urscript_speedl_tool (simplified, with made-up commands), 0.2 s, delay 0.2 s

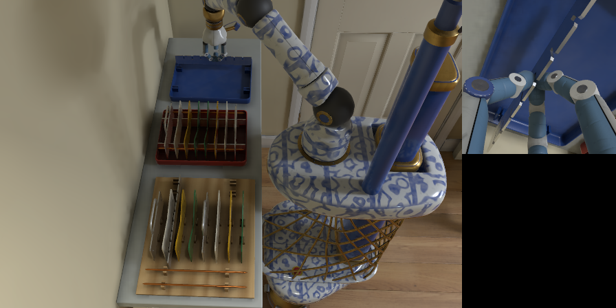R -76 1066 1255, -2 100 1, -5 1 -100, 0, tips 0 -14 145, 5 0 144, -5 0 144. Base. Camera 1143, -1 80 60, 100 2 0

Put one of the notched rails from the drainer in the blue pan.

speedl(in_tool([0.002, 0.000, 0.064, 0.00, 0.00, 0.00]), a=5)
rq_move(223)
set_thumb([0.000, 0.000, 0.000])
set_index([0.000, 0.000, 0.000])
set_middle([0.000, 0.000, 0.000])
set_base([0.000, 0.000, 0.00])
